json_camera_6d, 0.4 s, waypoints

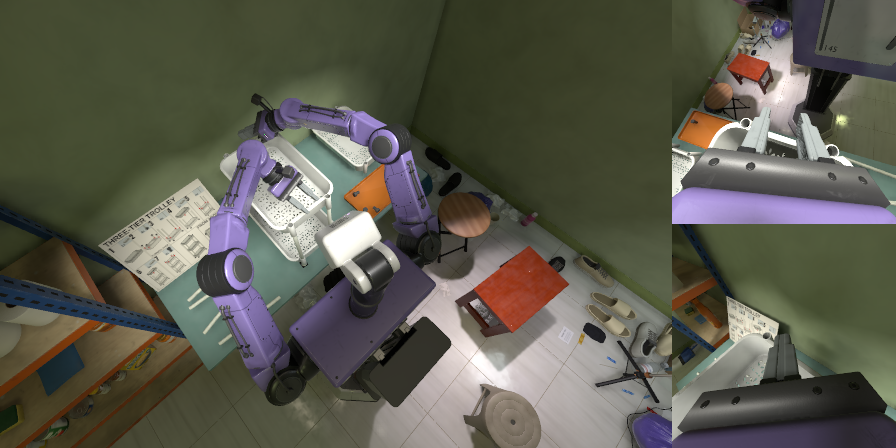R -315 -304 1022, -88 17 44, 4 -90 43, 0. L -80 -61 908, 68 57 46, -59 80 -13, 38. Base. Camera 1259, -2 -44 -90
{"right": {"position": [-0.315, -0.304, 1.022], "rotation": [-0.473, -0.397, -0.786, 0.038, -0.901, 0.433], "gripper": 0.000}, "left": {"position": [-0.080, -0.061, 0.908], "rotation": [0.440, 0.185, -0.879, -0.587, 0.800, -0.126], "gripper": 0.038}, "base": [0.000, 0.000, 0.000]}

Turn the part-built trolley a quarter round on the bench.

{"right": {"position": [-0.315, -0.303, 1.022], "rotation": [-0.473, -0.397, -0.786, 0.038, -0.901, 0.433], "gripper": 0.000}, "left": {"position": [-0.081, -0.056, 0.913], "rotation": [0.229, 0.553, -0.801, -0.882, 0.466, 0.070], "gripper": 0.038}, "base": [0.000, 0.000, 0.000]}
